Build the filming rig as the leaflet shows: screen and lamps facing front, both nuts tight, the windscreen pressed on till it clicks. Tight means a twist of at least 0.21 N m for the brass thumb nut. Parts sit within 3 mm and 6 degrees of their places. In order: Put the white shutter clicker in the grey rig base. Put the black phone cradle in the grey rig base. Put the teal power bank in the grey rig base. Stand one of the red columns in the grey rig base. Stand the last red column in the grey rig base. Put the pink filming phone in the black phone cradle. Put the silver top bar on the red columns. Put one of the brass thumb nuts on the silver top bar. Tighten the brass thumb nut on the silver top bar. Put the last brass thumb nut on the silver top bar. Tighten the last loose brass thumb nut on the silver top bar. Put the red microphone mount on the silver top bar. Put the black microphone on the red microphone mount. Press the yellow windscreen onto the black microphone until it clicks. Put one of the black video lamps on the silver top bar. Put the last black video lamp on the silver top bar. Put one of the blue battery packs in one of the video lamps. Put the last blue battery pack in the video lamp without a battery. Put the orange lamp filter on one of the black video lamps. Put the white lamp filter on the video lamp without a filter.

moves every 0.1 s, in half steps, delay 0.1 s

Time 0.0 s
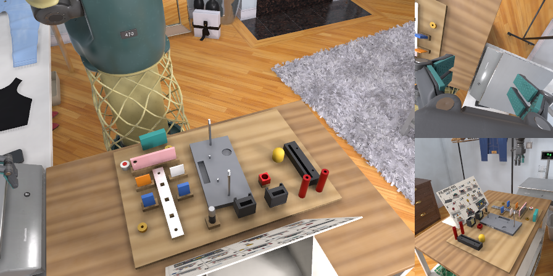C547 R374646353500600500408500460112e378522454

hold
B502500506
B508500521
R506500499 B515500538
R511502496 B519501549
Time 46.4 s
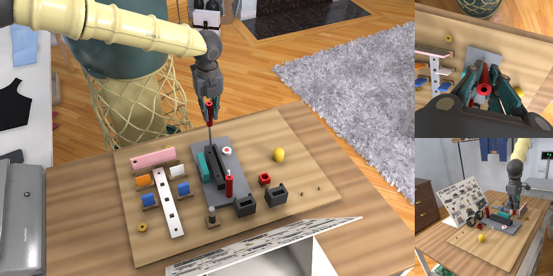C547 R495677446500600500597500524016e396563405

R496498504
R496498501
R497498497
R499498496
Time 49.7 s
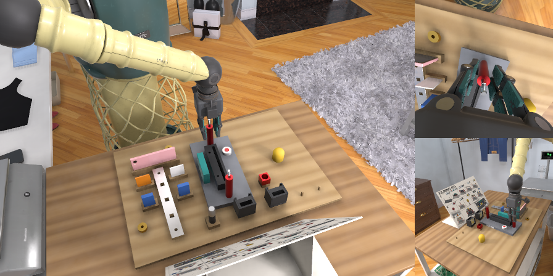C547 R495692445501600500597499524032e401570403

R492394500500506500500e451450514
R481412493500518500492e450454513
R454448482500544500500e437462508
R425486467501568501500e425470506
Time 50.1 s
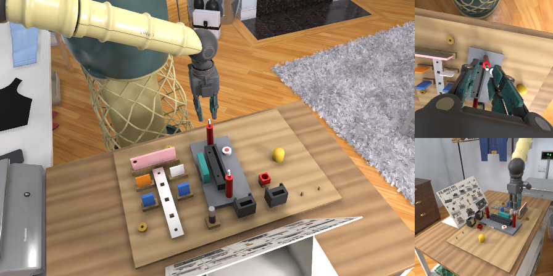C547 R490674444501600500600499508024e389560405

R406518461501584501500e418480504
R399534459500592500500e418486504
R399546459500594500500e423494501
R399554459500594503500e428498500
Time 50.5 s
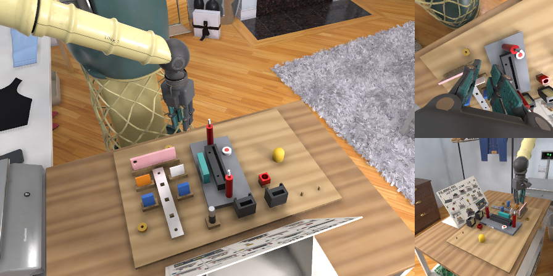C547 R469680435501600500584499445024e371557406

R402560459500590503500e435506499
R410560462499584501500e442510498
R435550475500562500500
R463538485500536500500
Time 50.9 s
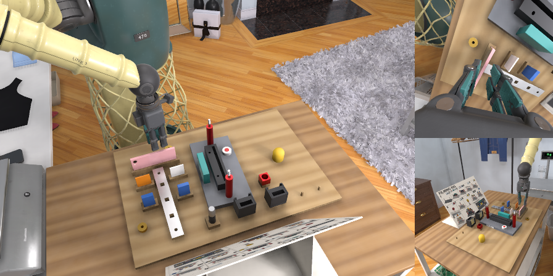C547 R450693427501600500539500408024e358559405

R485520492499516501500
hold
hold
R501520501
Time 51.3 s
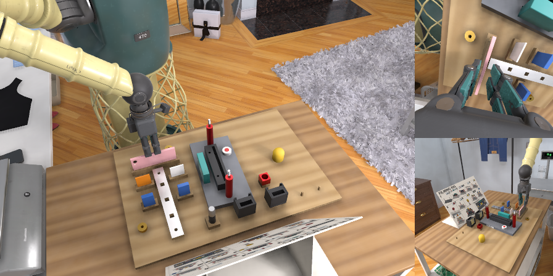C547 R448695426501600500532500405024e358560405

R500542500
R500548500500500503500e525524483
R500536500
R501520501500500500500
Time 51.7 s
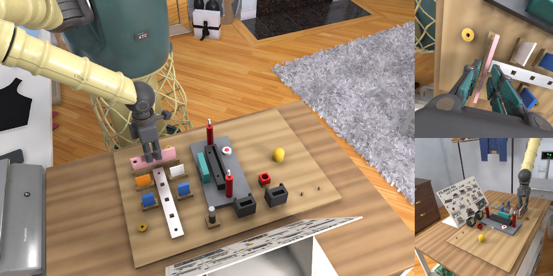C547 R448703426499600500532500405024e362563403

R501506501499500499476
hold
hold
hold
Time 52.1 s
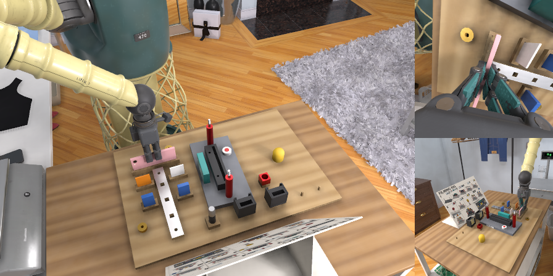C547 R448705426500600499532499405007e364565402

R500496500
R500484500
R500468500
R501450501e472478514
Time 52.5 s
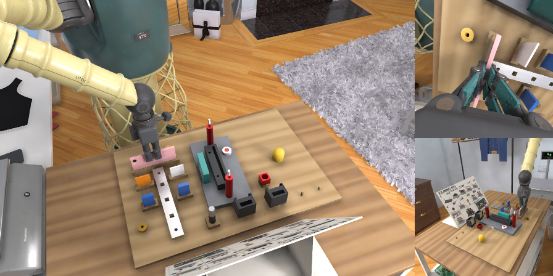C547 R448703426500600499532499405007e363564402

R506438500500504500500
R530436498500526500500
R558440494501550501500
R586454491501570501500e568466517
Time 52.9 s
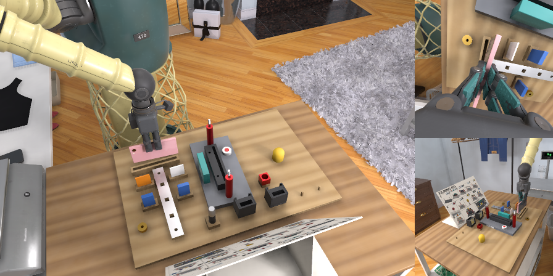C547 R454689425500600500514500401007e362555407

R598468490500584500500e588472515
R603478489499590499500e599474519
R604484488499590499500e602474524
R604492488499590499500e605480527
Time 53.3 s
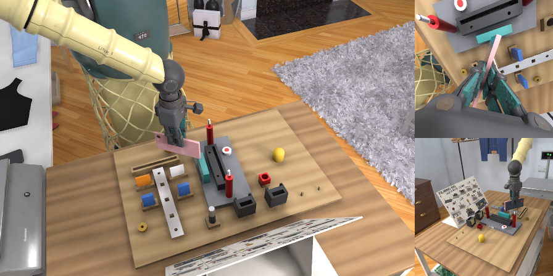C547 R475684423499600500451500413007e383550411

R603498489499590499500e607484530
R600508489499588499500e606490532
R591518488499582499500e602500530
R564528491499558499500
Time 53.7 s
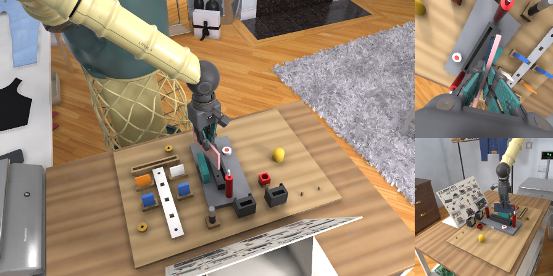C547 R494685421499600501411499454007e401548416

R536532495497532497500
R511520498499514496500
R501506499
R497500500500500500500
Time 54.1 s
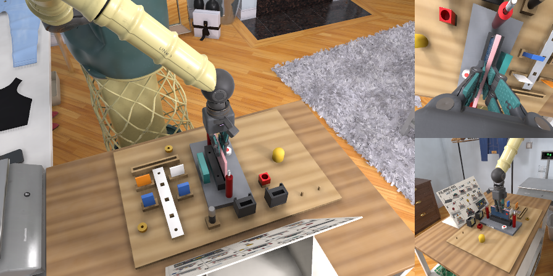C547 R502690420501600500403501475007e413549419

hold
hold
R500502500
R499506499503498500500
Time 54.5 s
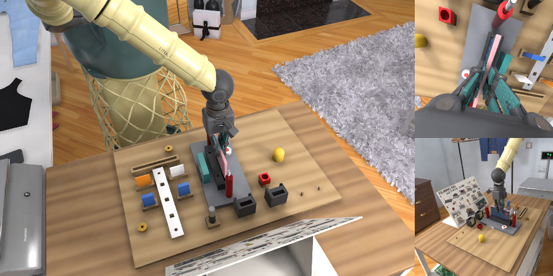C547 R502690420500600500403500475007e414550419

R499510499
R500512500500500500500
R500508500
R501506501
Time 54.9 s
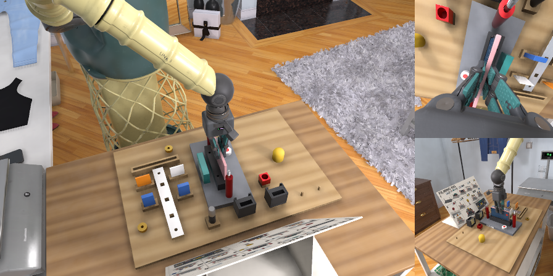C547 R501693420500600501403500474007e414551418

R500506500
R500508500
R499508501
R499508501
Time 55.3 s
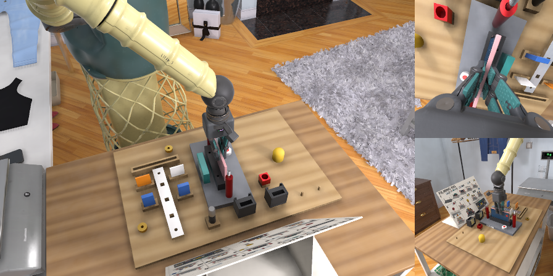C547 R502694419500600501403501474007e415552418

R500508500
R500508500
R500508500e500510494
R501508501
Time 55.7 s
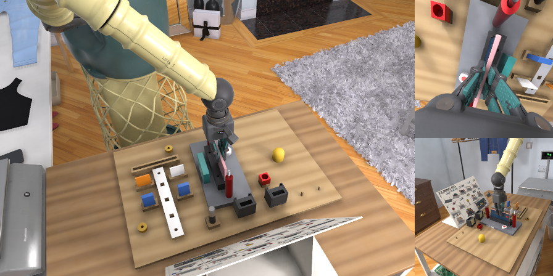C547 R501697419500600501403500474007e416553418

R500510500
R500510500
hold
hold
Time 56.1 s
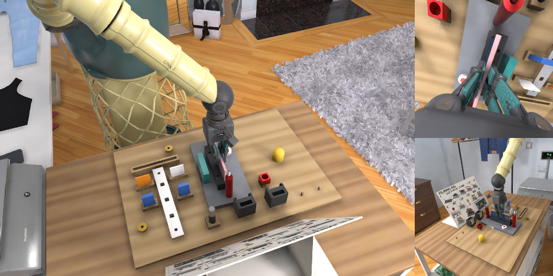C547 R501698419500600501403500474007e417555417

hold
hold
R499502501500500500514
R499502501500500500510
hold
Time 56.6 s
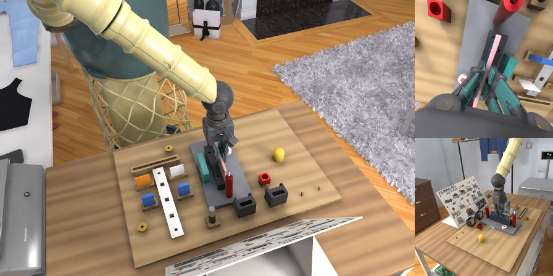C547 R501699420500600501403501474018e417555417

hold
R501488501
R501470501
R500456500
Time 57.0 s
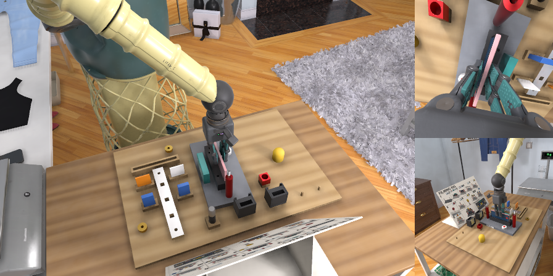C547 R501696420500600501403501474017e416553418

R497452497e473478503
R488456487500500500534e463482498
R468468467500498500500e450488489
R445478444500496500500e433496479
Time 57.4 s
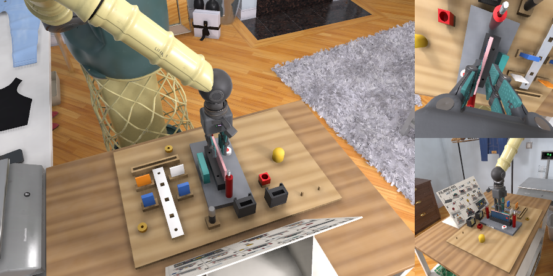C547 R498687416500600501404501474038e408549418

R427484423500496500500e417502472
R414496413500496500500e410510471
R412508410499496501500e411518469
R414524413499496501500e424528469
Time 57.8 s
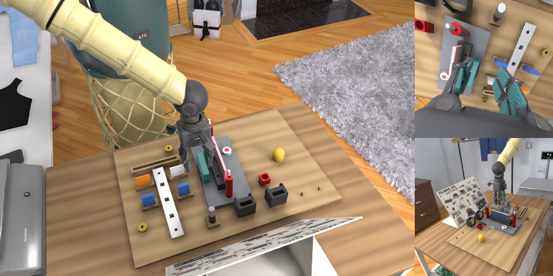C547 R481686398501600500404501471051e389551411

R421544417499496501500e440536468
R432568429
R449588446499498501500
R469590468e507552472
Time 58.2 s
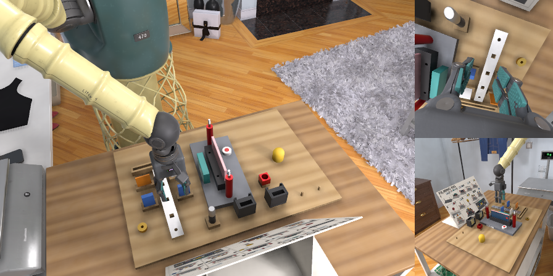C547 R466699383500600500405500468051e380560404

R487572485
R496544496
R501518501
R503504503500498500500
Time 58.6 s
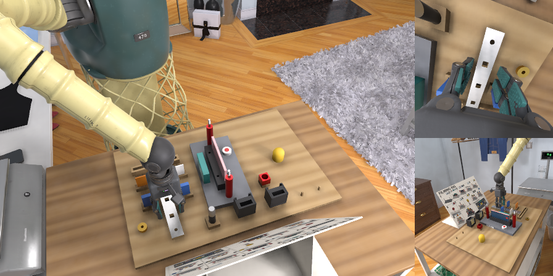C547 R464710381500600500405500468051e382566401

hold
R500500500500500500500
R500506500
R501518501
